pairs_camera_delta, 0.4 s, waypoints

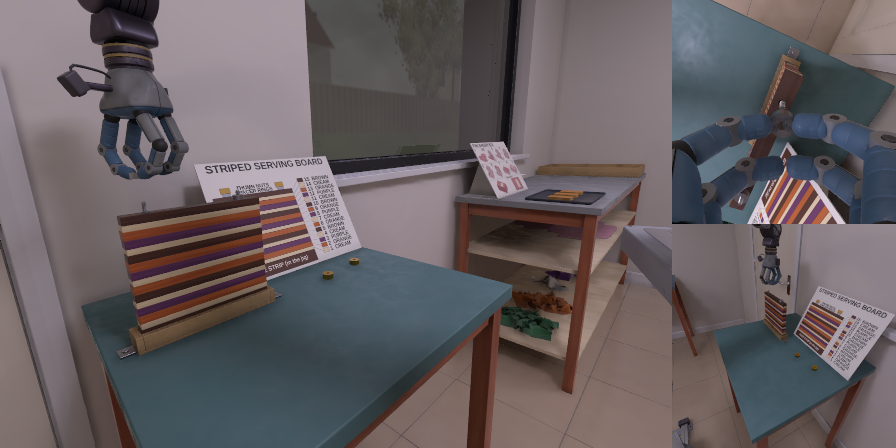R -281 -68 494, 4 97 22, -92 -4 38, 14, tips 19 -16 131, 18 14 131, -18 9 128, -18 -8 128. Base. Camera 1132, -4 -97 -23

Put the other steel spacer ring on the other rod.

position x=+3 y=+26 z=+8 grip=-14 thumb thumb_x=+0 thumb_y=+3 thumb_z=-2 index index_x=+0 index_y=-7 index_z=-3 middle middle_x=+0 middle_y=+0 middle_z=+0 ring ring_x=+0 ring_y=+0 ring_z=+0 | base forward=+0 left=+0 turn_left=+0.0
